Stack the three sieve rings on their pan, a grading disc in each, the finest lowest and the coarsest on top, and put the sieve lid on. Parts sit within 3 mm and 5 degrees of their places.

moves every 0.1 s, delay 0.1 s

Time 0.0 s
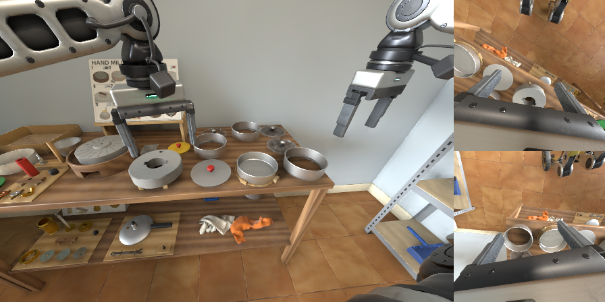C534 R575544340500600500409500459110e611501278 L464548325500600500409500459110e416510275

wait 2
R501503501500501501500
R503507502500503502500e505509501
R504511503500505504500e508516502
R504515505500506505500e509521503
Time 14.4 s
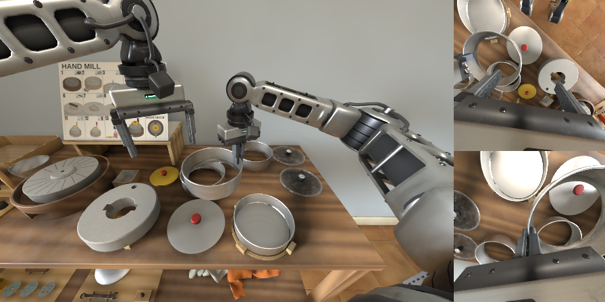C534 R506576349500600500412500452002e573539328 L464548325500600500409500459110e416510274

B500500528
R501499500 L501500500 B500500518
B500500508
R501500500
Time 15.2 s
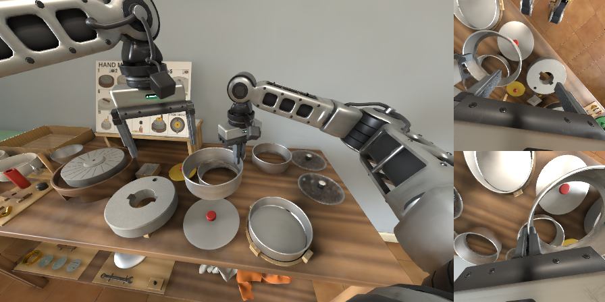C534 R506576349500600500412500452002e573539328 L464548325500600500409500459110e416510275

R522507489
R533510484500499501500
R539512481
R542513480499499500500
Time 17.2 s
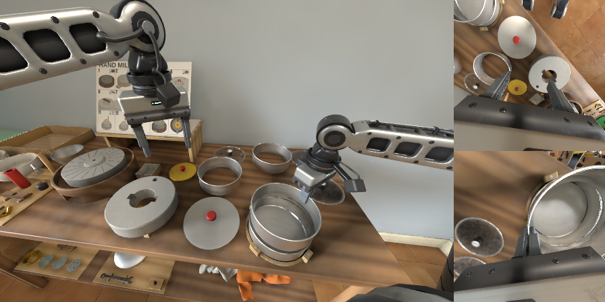C534 R554594327500600500414500448002e616536290 L465553329498600504408500460070e417512276

R500507500 L504540535512504504473
R500505500 L505540535512504504500
R500503500 L505540535512504504500
R500502500500500500524 L505540535512504504500
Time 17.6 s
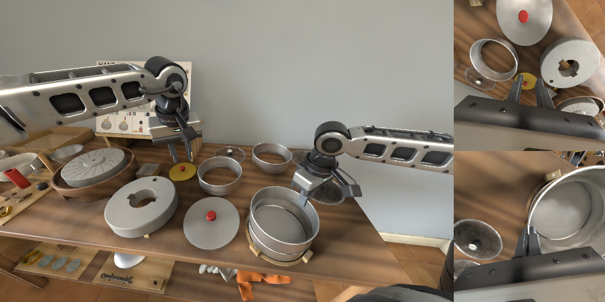C534 R554598327500600500414500448002e615536291 L467570344493598520406500465026e421520280

R500501500 L505539534512504504500
R500500500 L505537533511503503500
L504529526509503502500
R500497500 L503521517507502502500
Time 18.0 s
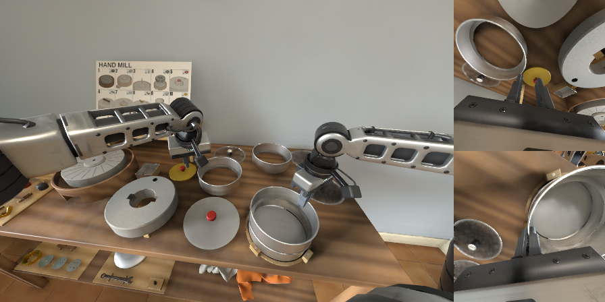C534 R554598328500600500414500448002e615536290 L469587359489593536405500470026e428530284

R500486499 L501513510
R501474501500501500500 L501509505
R505466509502505500500 L500504502
R509465519504509501520
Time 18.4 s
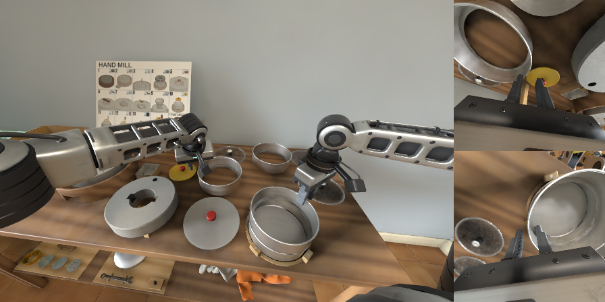C534 R554592328500600500414500449026e616535290 L469594364488590542404500472026e432534285

R516480531505511501500
R522498540505512500500
R524507545506512500500
R525510546506512501500
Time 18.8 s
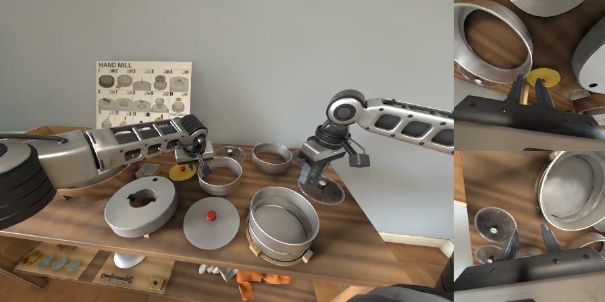C534 R560583340499600507407502463046e616535290 L469594364488590542404500472026e432534285

R525510545506512501500
R525511545506513500500
R525511546506513500500
R525510546506512501500
